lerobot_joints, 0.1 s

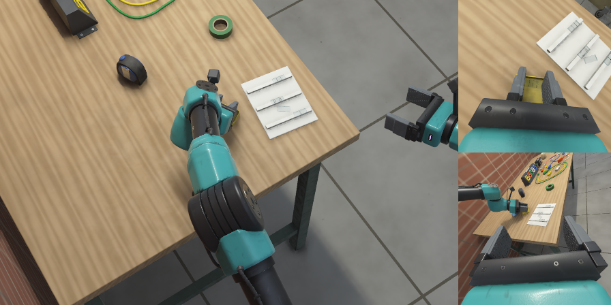R joints 25 21 130 121 54 22, 535 -273 201, 88 44 -17, 39 -88 -26, 94. L joints -9 64 63 43 30 93, 822 2 27, 40 -66 -63, -85 -52 1, 31. Camera 0 426 1617, 40 -21 -89, -50 -87 -2
{"right_j1.pos": 24.9, "right_j2.pos": 20.6, "right_j3.pos": 129.9, "right_j4.pos": 120.9, "right_j5.pos": 53.9, "right_j6.pos": 22.5, "right_grip.pos": 100, "left_j1.pos": -9.1, "left_j2.pos": 64.5, "left_j3.pos": 63.5, "left_j4.pos": 42.5, "left_j5.pos": 29.8, "left_j6.pos": 92.9, "left_grip.pos": 33}

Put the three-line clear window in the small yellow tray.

{"right_j1.pos": 24.9, "right_j2.pos": 20.6, "right_j3.pos": 129.9, "right_j4.pos": 120.9, "right_j5.pos": 53.9, "right_j6.pos": 22.5, "right_grip.pos": 100, "left_j1.pos": -9.0, "left_j2.pos": 64.7, "left_j3.pos": 63.4, "left_j4.pos": 42.7, "left_j5.pos": 29.7, "left_j6.pos": 92.6, "left_grip.pos": 29}
